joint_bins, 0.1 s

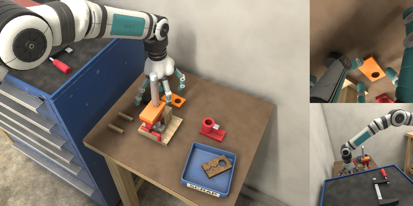R joints -9 69 53 -6 57 90, 765 93 816, 2 -8 -100, 21 -97 8, 70, tips 0 -6 146, 102 -33 137, 37 50 147, -36 49 147, -102 -33 137. Torso joints 693. Base. Camera 338 -395 1504, 40 51 -76, 74 -67 -5

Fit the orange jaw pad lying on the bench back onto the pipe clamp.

128 131 126 128 127 128 114 128 128 128 128 128 128 128 128 128 128 128 128 128 128 128 128 128 128 128
